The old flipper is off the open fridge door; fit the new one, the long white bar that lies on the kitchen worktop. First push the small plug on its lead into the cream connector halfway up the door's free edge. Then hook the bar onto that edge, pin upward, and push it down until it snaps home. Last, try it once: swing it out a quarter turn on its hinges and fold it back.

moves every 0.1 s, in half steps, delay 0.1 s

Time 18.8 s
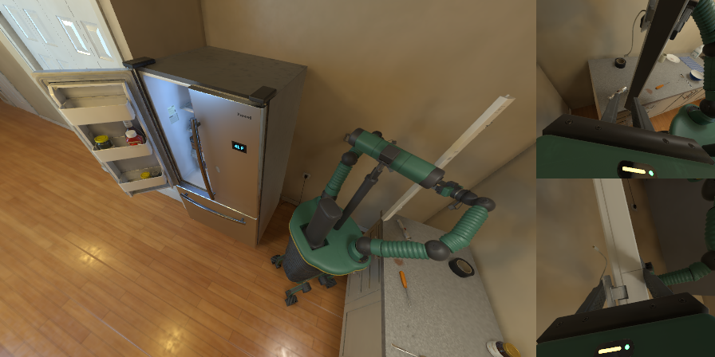C547 R750683432476534591403500475072e713700330 L733705471549558435420501440026e641679465

B483492500
R493492492502500499500 B479489500
B475487500
R498494492 B471485500
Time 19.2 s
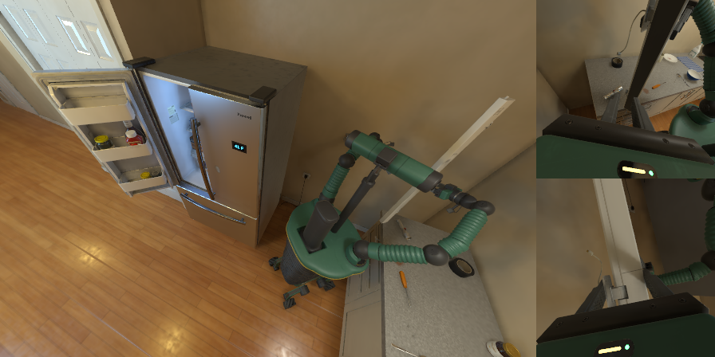C547 R743682425476534591403500475072e707700324 L727705464549558435420501440026e635679459

B467484499
B463482499
B459480500
B456478500
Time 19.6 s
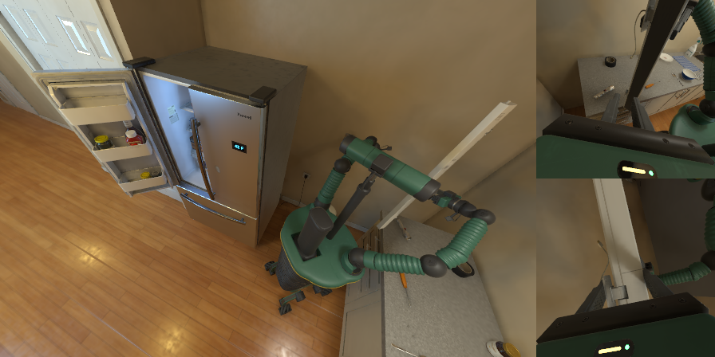C547 R730682410476534591403500475072e692700308 L713705450549558435420501440026e621679443

B453476500
B450475500
B447474499
B445472499
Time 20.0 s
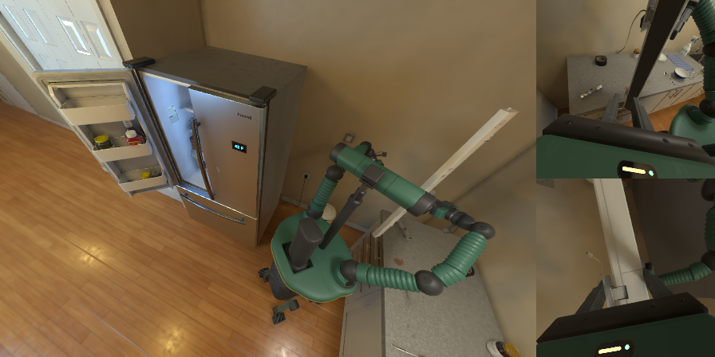C547 R713682392476534591403500475072e675700290 L696705432549558435420501440026e604679425

B442471500
B440470500
B439470499
B438469499
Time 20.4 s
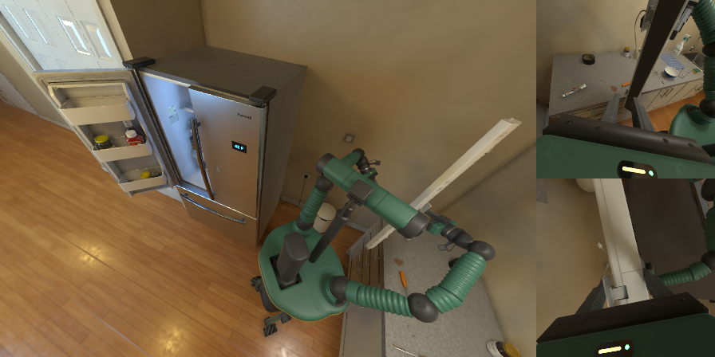C547 R695682373476534591403500475072e660700274 L679705412549558435420501440026e589679409

B436468500
B435468500
B435468499
B435467499
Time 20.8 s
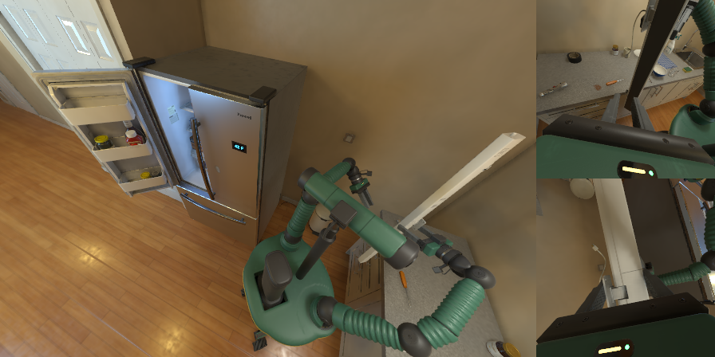C547 R670682346477534591403500475072e632700245 L654705386549558435420501441026e562679380

B435467500
B435468500
B436468499
B437469499
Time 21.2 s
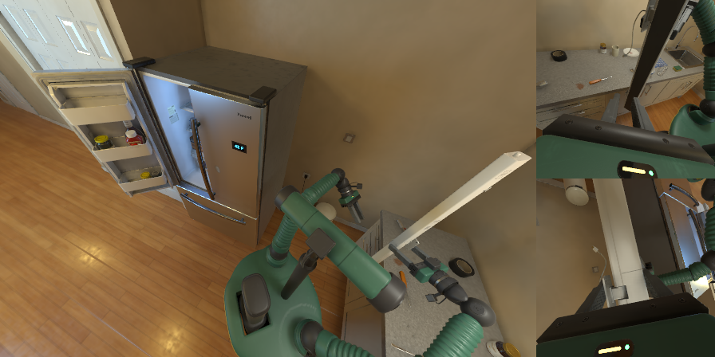C547 R648682322477534591403500475072e610700221 L632705362549558435419501441026e539679357

B439469500
B440470500
B442471499
B444473499
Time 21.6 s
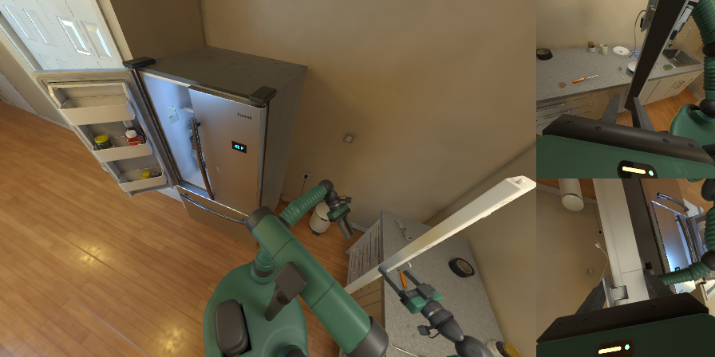C547 R627682300477534591403500475072e589700199 L611705340549558435419501441026e519679335

B447474500
B450475500
B452476500
B455477500
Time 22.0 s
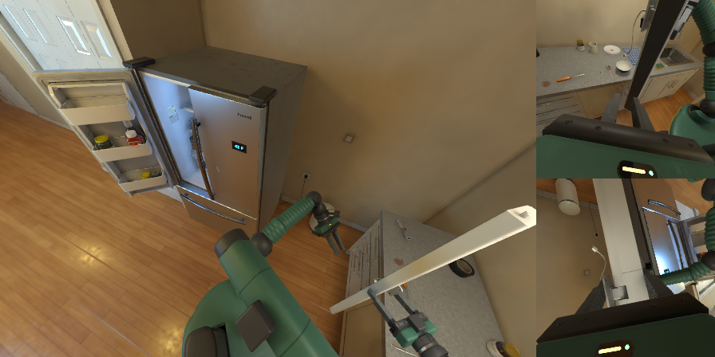C547 R610682282477534591403500475072e571700181 L593705322549558435419501441026e501679317

B459479499
B463482499
B467484500
B470485500
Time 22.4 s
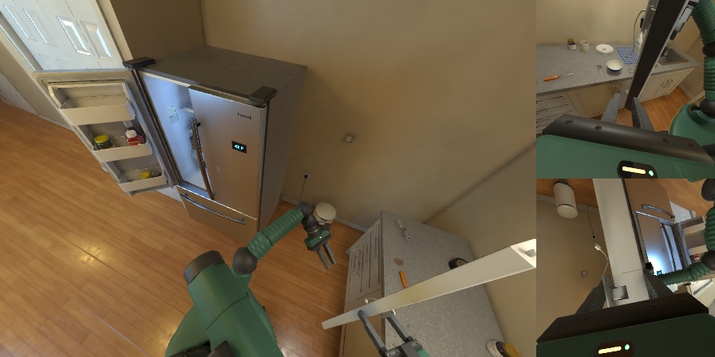C547 R598682269477534591403500476072e561700170 L582705309549558435419501441026e491679306

B474487500
B479489500
B483491500
B487494500
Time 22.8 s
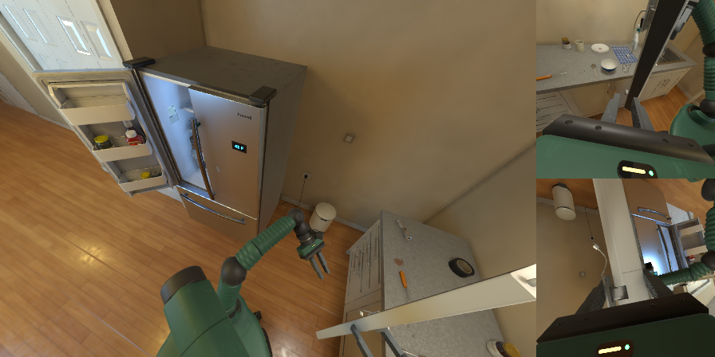C547 R589682260477534591403500476072e552700161 L573705300549558435419501441026e482679296

B492496500
hold
B498500500
B497503500
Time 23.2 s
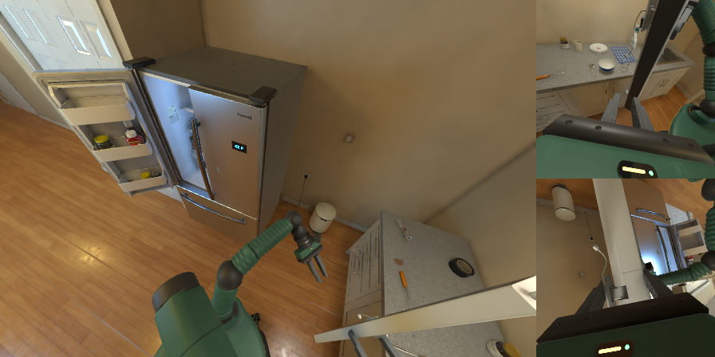C547 R587682258477534591403500476072e549700157 L571705298549558435419501441026e479679293

B494505501
B492508502
B489510502
B487512503
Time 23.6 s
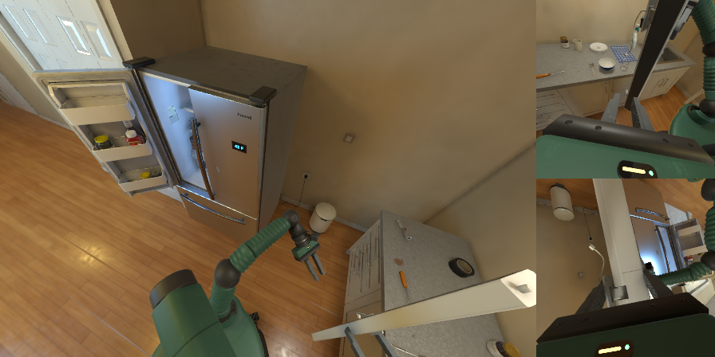C547 R584682260477534591403500475072e546700159 L567705300549558435419501441026e475679294

B484514503
B481517504
B479519504
B477521505
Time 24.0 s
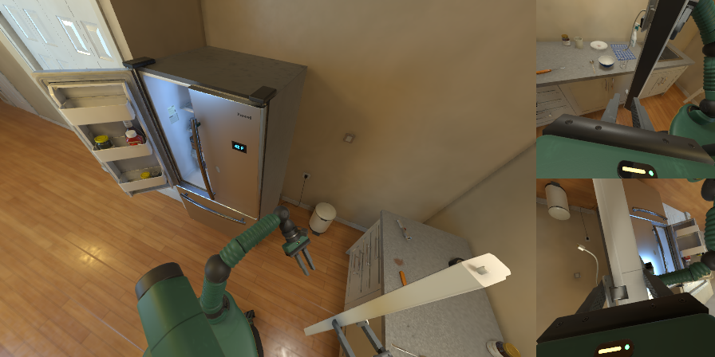C547 R572682266475534591403500474072e535700164 L556705305550558435420501440026e463679299

B474524505
B472526506
B470527506
B468529507
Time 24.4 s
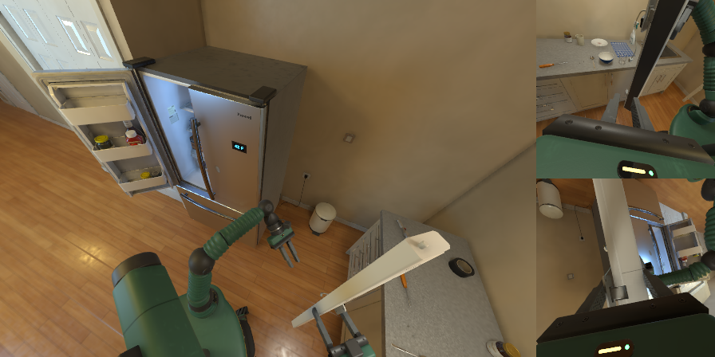C547 R558682273474534590404500473072e525700170 L541705313551558436421501438026e451679304

B465531507
B463533507
B461535508
B460537509
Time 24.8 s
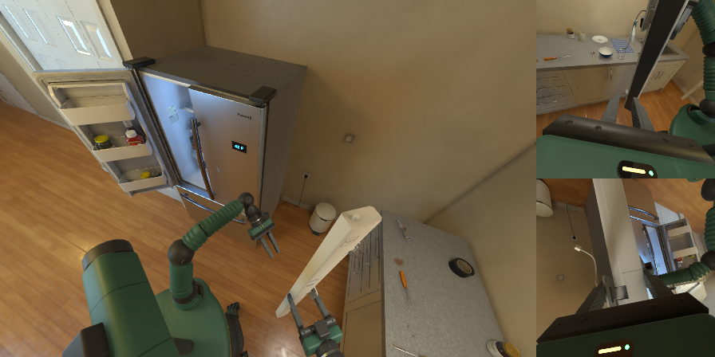C547 R535682284472534590405500470072e502700182 L516705323552558437423501436026e424679313

B458538509
B456539509
B454541509
B453542509
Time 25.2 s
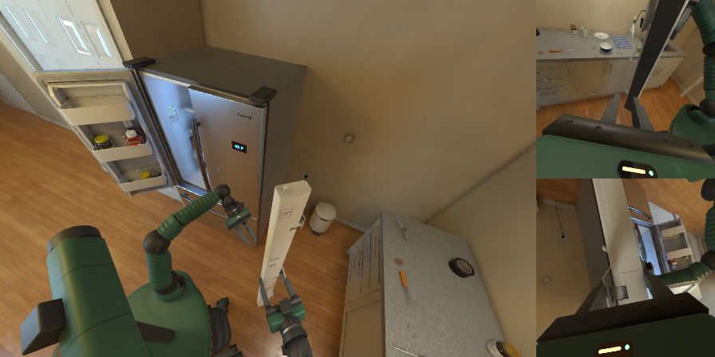C547 R509682296469534589405500467072e479700192 L489705335554558439425501434026e397679322

B452543510
B451544510
B449546510
B448547510
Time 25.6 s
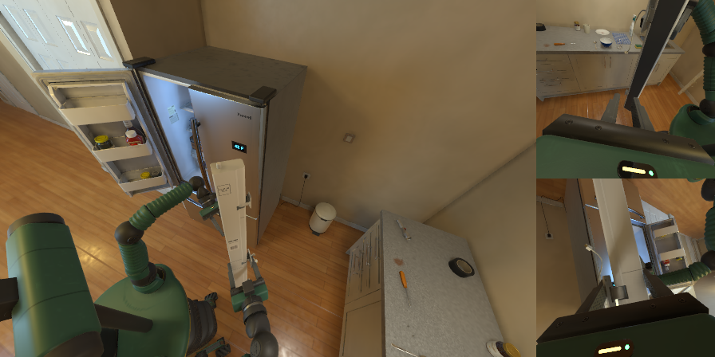C547 R479682308467534588407500465072e452700204 L458705346556558441427501432026e367679330

B447547511
B447548511
B446548511
B445549511
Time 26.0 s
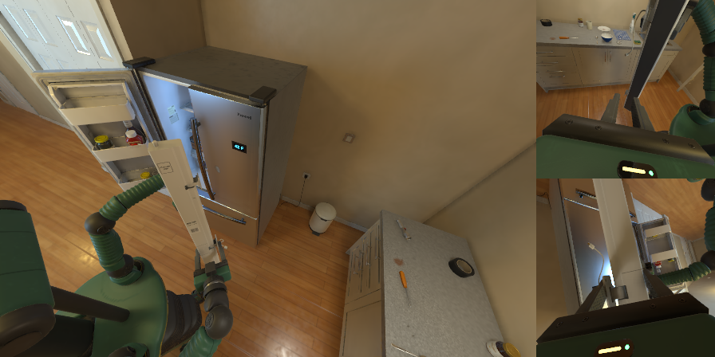C547 R446682321464534587408500461072e423700215 L424705358558558443429501430026e334679339

B445549511
B445550511
B444549512
B444549512
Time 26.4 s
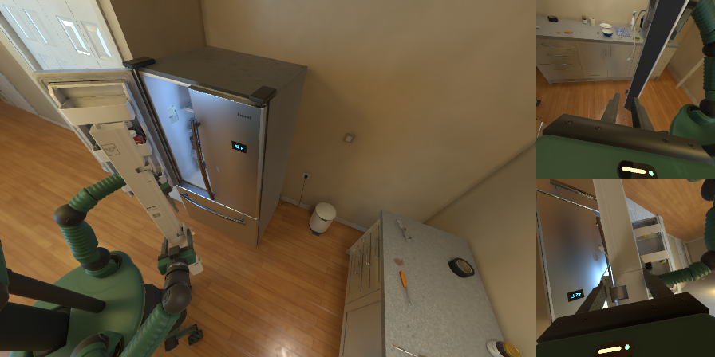C547 R416682331461534586409500459072e401700223 L393705367560558444431501427026e308679345

B445550511
B445550511
B445549511
B446548511
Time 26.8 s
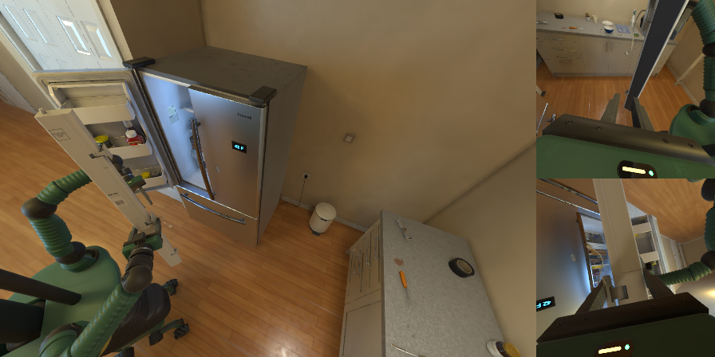C547 R377682343458534584411500455072e362700235 L353705378562558447434501425026e264679353

B446548511
B447548511
B448547511
B449546510
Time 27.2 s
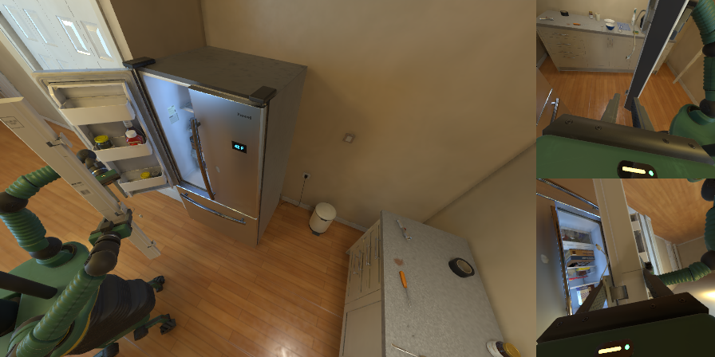C547 R344682352455534582412500452072e332700244 L318705386564558449437501423026e230679358

B450545510
B451544510
B452542510
B454541509
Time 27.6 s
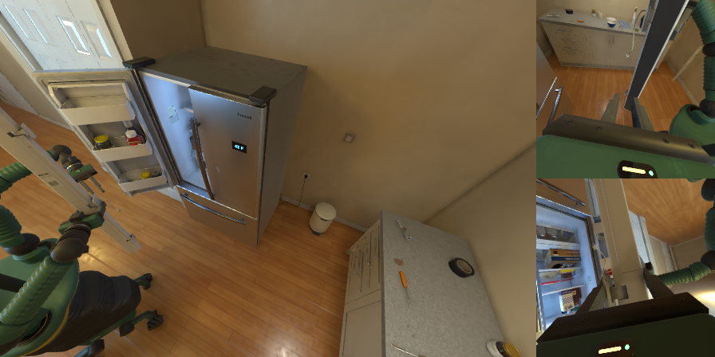C547 R312682359452534581414500449072e304700251 L285705392565558451439501421026e199679361

B456540509
B457539509
B458537509
B461535508
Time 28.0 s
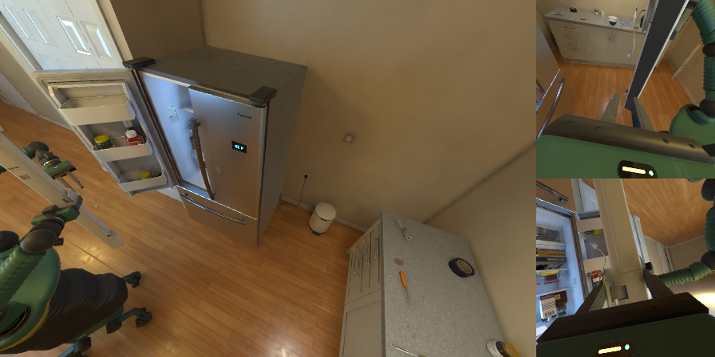C547 R285682364450534580415500447072e280700256 L257705397567558453441501419026e171679363

B463534507
B464532507
B466530507
B469528507
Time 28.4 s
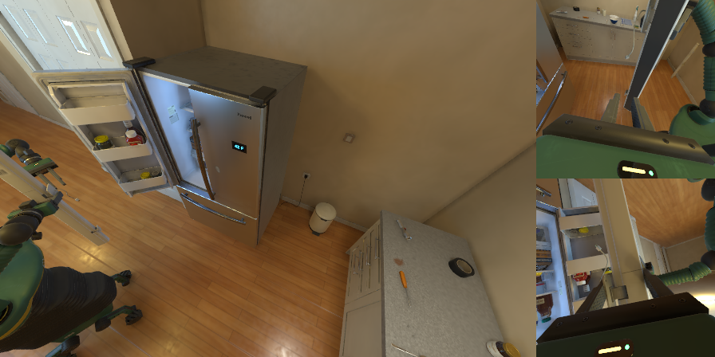C547 R264682368449534579416500445072e264700259 L236705400567558454443501418026e153679364

B471526506
B473524505
B476522505
B478520505
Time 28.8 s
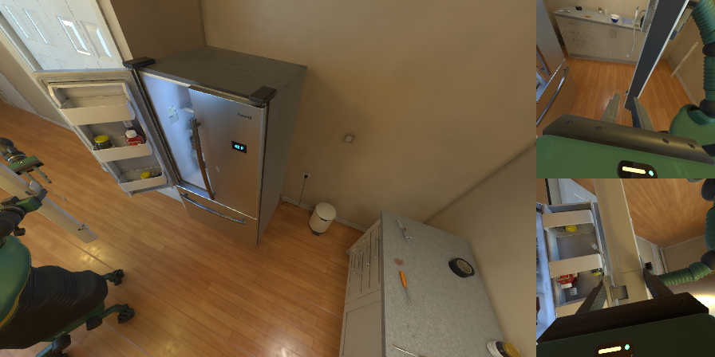C547 R244682371447534578417500444072e243700262 L215705402568558455445501417026e130679365

B481518504
B483516503
B485513503
B488510503
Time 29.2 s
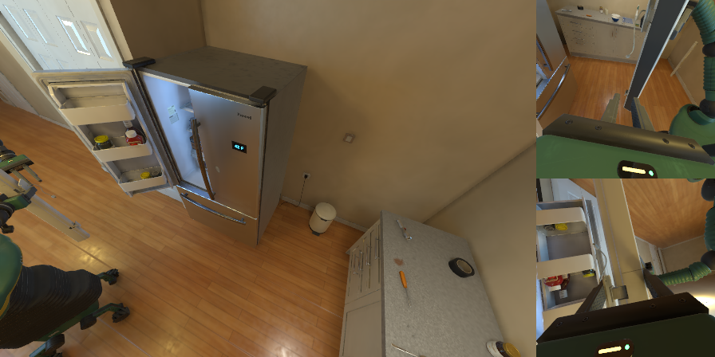C547 R233682372446534577418500443072e235700263 L204705404569558456446501416026e121679366

B491508502
B493506501
B496504501
B499502500
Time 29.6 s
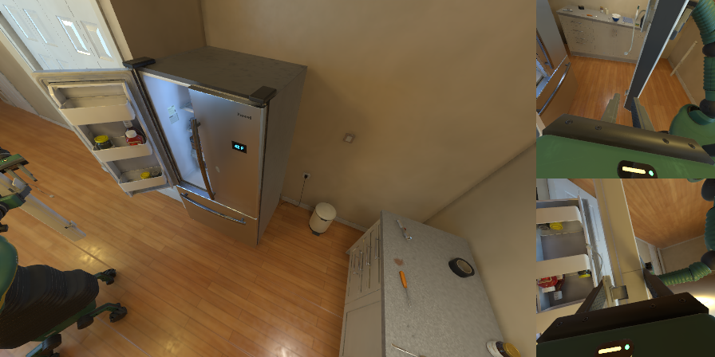C547 R228682373446534577418500442072e229700264 L198705404569558456446501416026e114679366

B500506500
B499515500
B498526500
B497537499
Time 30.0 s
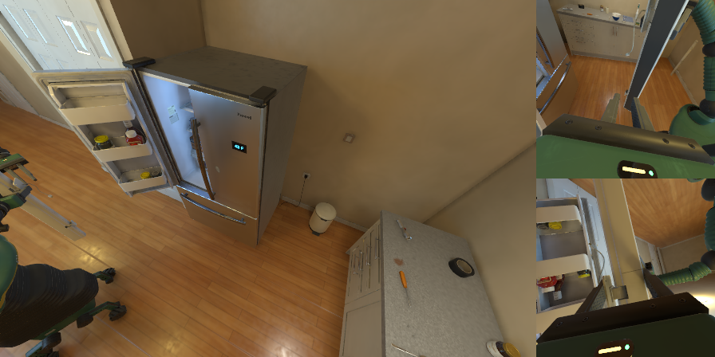C547 R226683375445533577418499442072e225700269 L196705406569559457446501416026e110679370

B496546499
B496553500
B496558500
B495562499
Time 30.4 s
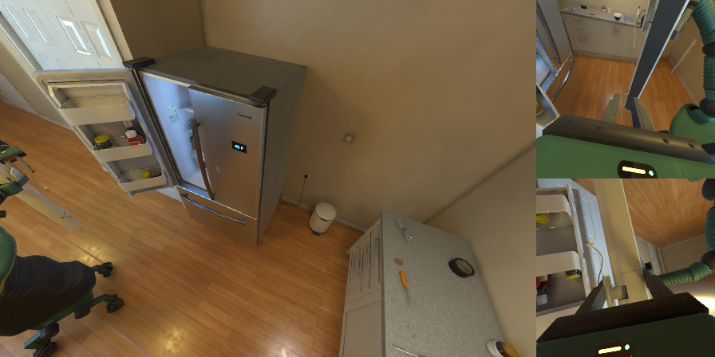C547 R207682393446534577418500442072e208700285 L178705425569558456446501416026e094679387

B494564499
B495564499
B495563499
B495560500
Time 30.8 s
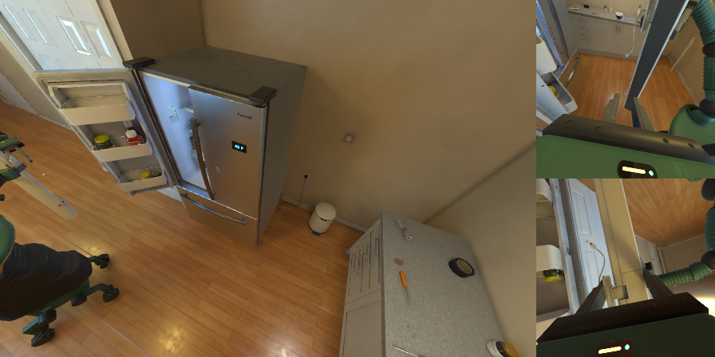C547 R187682413446534577418500443072e188700305 L158705444569558456446501416026e074679406

B495556500
B496549499
B497541499
B498532500
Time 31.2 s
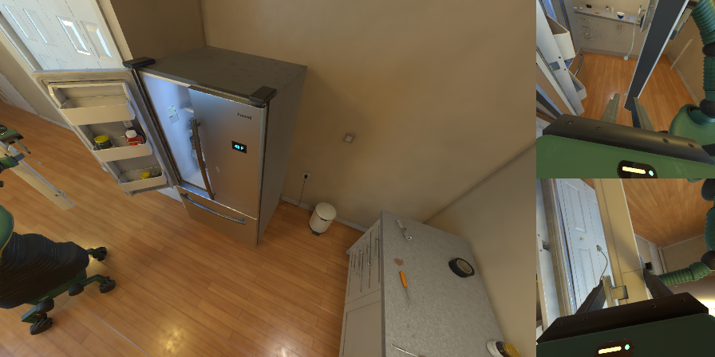C547 R172682428446535577418500443072e175700317 L143705460569557456445501416026e061679419

B498521500
B499510500
hold
hold
